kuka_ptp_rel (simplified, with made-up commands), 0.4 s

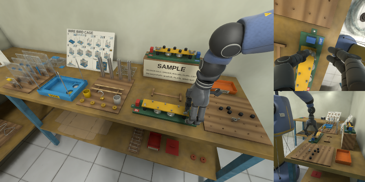R joints 124 28 -118 130 -63 16 -7, 567 -77 67, 0 1 -100, -96 -27 0, 54, tips 0 -41 177, 15 36 178, -15 35 178. Torso joints 582. Camera 135 27 545, 69 27 -67, 36 -93 0

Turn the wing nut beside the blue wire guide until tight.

PTP_REL {A1 0.25, A2 1.02, A3 0.02, A4 1.47, A5 -0.17, A6 -0.34, A7 0.38}
GRIP(42.9)
SET_thumb({thumb_x 0.0, thumb_y 3.3, thumb_z 0.1})
